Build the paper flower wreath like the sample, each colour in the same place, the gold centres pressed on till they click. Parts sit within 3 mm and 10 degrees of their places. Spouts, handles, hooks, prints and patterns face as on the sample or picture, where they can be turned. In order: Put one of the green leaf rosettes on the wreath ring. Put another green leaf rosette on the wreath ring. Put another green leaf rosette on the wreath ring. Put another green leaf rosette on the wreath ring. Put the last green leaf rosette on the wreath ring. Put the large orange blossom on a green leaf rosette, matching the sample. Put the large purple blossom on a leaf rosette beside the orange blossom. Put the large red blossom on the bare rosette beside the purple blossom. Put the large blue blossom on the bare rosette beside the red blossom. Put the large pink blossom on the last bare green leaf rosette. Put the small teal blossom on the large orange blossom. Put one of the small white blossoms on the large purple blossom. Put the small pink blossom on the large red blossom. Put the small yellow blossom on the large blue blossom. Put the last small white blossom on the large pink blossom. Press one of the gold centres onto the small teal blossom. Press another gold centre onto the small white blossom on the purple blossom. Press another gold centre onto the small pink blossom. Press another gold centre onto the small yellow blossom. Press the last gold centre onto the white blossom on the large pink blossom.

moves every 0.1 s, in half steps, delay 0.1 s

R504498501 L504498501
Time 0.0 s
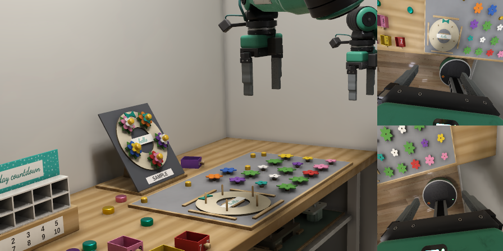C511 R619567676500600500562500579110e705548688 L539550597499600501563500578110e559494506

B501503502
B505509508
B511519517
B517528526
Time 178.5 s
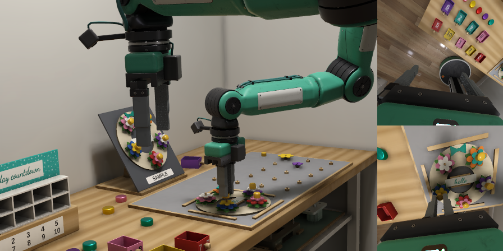C511 R516610597500600500558500582016e601550638 L482550478499600500519500598110e542494406

hold
hold
R504500503
R503500505
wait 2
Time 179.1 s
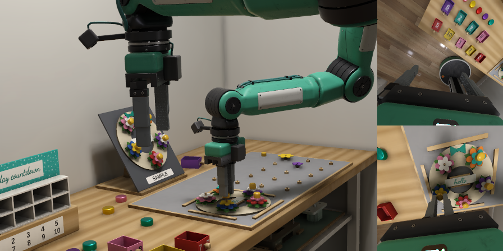C511 R516611597500600500558500582016e601550638 L482550478499600500519500598110e542494406

hold
R504502503
R505506503
R505510503
R504510503
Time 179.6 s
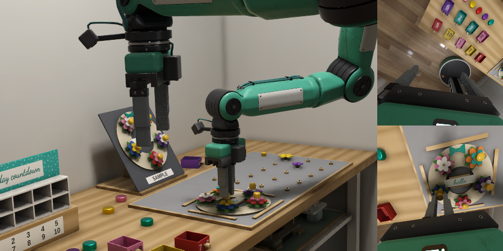C511 R516612598500600500558500582016e601550638 L482550478499600500519500598110e542494406

R502508500
R502506502
R502504502
hold
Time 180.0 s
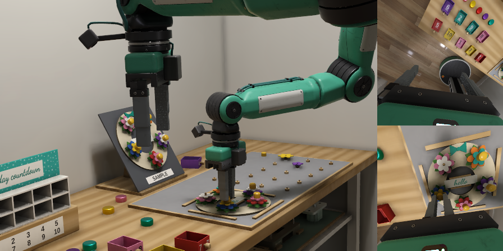C511 R516613598500600500558500582016e601550638 L482550478499600500519500598110e542494406

hold
R504504503
R504508503
R504512503
R504516503
R504516503
hold
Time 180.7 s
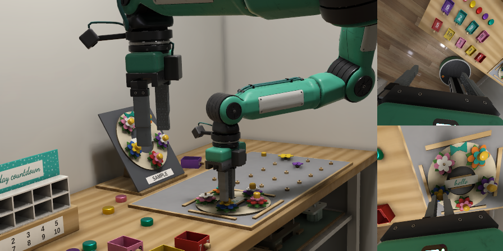C511 R516614597499600500558500582016e601550637 L483550478499600500519500598110e542494406

R504512503
R504508503498500498500
hold
R504506503
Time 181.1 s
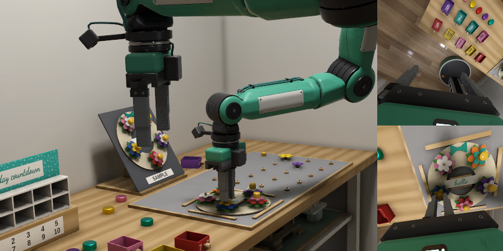C511 R516614597500600499558500582016e601550637 L482550478499600500519500598110e542495406

hold
hold
R502498502
hold
hold
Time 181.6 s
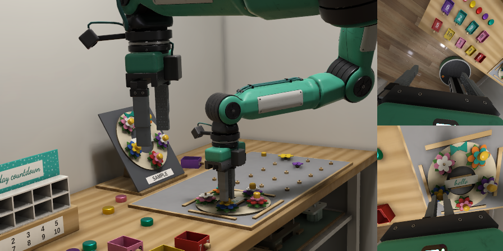C511 R516614597500600499558500582016e601550637 L482550478499600500519500598110e542494406

hold
hold
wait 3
R502498500500500500510
R502498500500500500507
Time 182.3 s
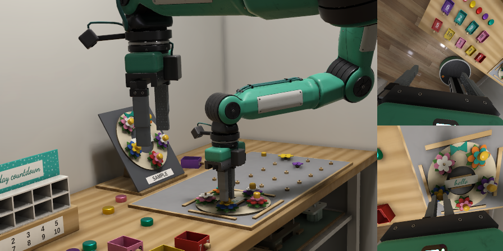C511 R516614598500600500558500582021e601550637 L482550478499600500519500598110e542494406

hold
hold
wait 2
R504490503
R503480507
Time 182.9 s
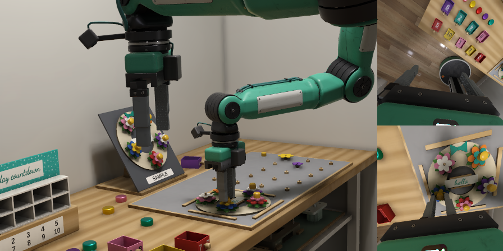C511 R516613597500600500558500582023e601550637 L482550478499600500519500598110e542494406

R507484518
R510492531500500502506
R517498555
R523500578
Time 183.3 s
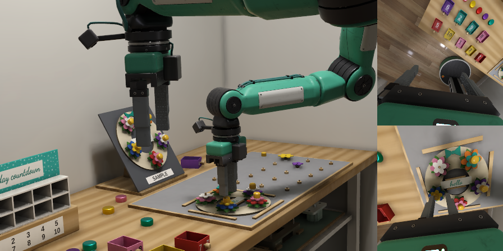C511 R518611603500600499558501582029e604549642 L482550478499600500519500598110e542494406

R529500598
R533500609
R532498613502500500500
R534500615
